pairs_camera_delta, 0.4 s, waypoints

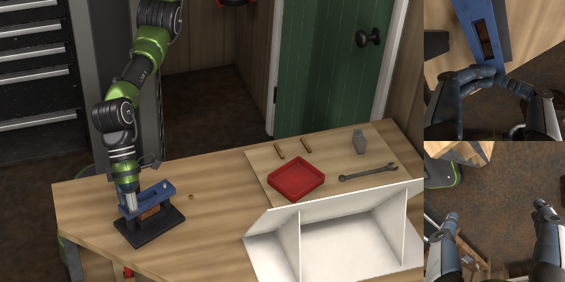R -563 101 1522, 0 74 68, -8 67 -73, 126, tips 0 -75 146, 12 74 147, -12 74 147. L -194 154 1590, -1 74 68, 33 64 -69, 0, tips 0 8 128, 12 -6 130, -12 -9 131. Base. Camera 1285, 0 -74 -67

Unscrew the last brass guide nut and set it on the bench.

R: position x=+0 y=+1 z=+0 rotation rx=+0.1 ry=+0.0 rz=+0.0 | L: position x=+2 y=+1 z=+3 rotation rx=+0.4 ry=-42.6 rz=-38.9 thumb thumb_x=+0 thumb_y=-3 thumb_z=-1 index index_x=+0 index_y=+2 index_z=-1 middle middle_x=+0 middle_y=+4 middle_z=-2 | base forward=+0 left=+0 turn_left=+0.0
